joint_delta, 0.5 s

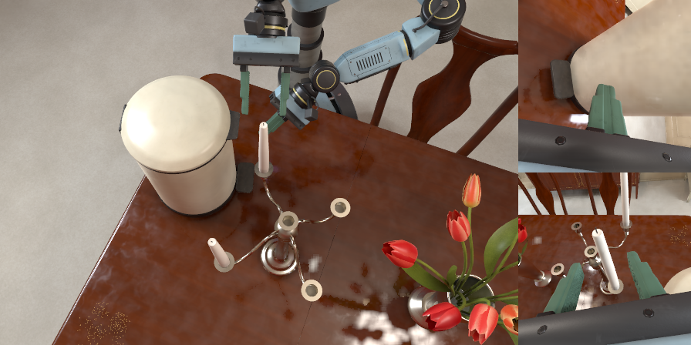R joints -5 136 24 122 -100 63 -94, 461 -355 550, 74 -36 -57, -43 -90 0, 55. L joints 84 -10 -108 87 -138 23 -85, 346 -300 222, 14 -83 -55, -64 -50 58, 0. Torso joints 333. Camera 817 -517 1190, -35 15 -92, 39 92 0

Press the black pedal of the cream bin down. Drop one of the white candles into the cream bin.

R523519533429583523411500 L499500500499498500501501 T448
